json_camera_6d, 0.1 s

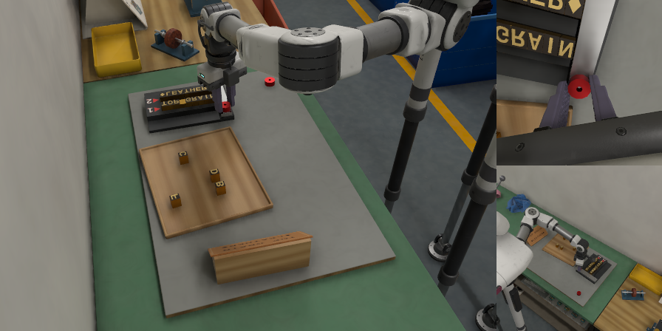R -58 -152 1217, 3 72 69, 77 -45 44, 27. Base. Camera 772, -3 -73 -68
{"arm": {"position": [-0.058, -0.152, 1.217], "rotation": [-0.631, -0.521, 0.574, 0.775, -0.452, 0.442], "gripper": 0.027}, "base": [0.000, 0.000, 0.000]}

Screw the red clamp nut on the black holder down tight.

{"arm": {"position": [-0.057, -0.151, 1.216], "rotation": [-0.393, -0.627, 0.673, 0.919, -0.285, 0.272], "gripper": 0.000}, "base": [0.000, 0.000, 0.000]}
